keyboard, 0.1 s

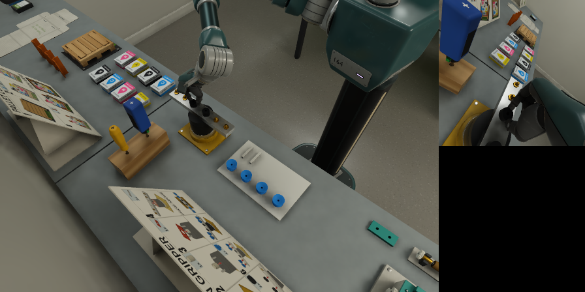R -120 619 608, 0 100 0, -72 0 69, 6, tips 9 32 123, 16 60 125, 7 45 63, -10 43 56, -22 42 51. Base. Camera 765, -5 82 57, 100 6 0

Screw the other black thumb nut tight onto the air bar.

> x6 thumb -3 -5 4 index -2 5 3
